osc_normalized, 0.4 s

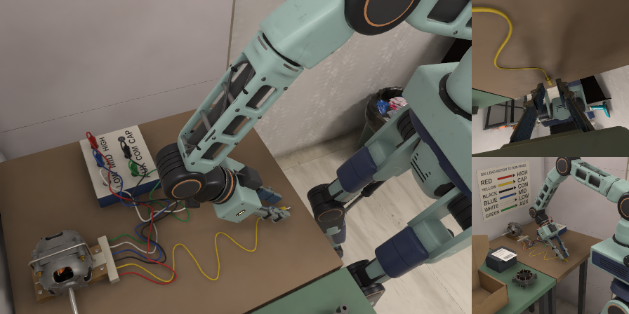R 399 31 32, -70 -6 -71, 9 -100 0, 30. Base. Camera 641 377 705, -22 -57 -79, -96 25 10

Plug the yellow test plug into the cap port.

[0.003, 0.004, -0.032, 0.000, 0.000, 0.000, 0.56, 0.000, 0.000, 0.000]
